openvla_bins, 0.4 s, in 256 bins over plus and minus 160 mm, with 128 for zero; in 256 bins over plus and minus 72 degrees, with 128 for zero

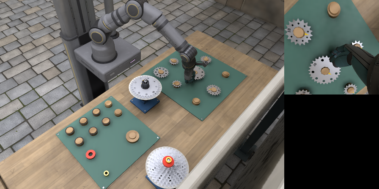R 285 -105 1206, 57 -6 82, -42 83 35, 3, tips 20 55 93, 18 71 105, 3 71 105. Base. Camera 892, 1 -64 -77

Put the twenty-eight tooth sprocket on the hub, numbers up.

131 119 130 139 137 121 9 128 128 128 128 128 128 128 128 129 128 128 128
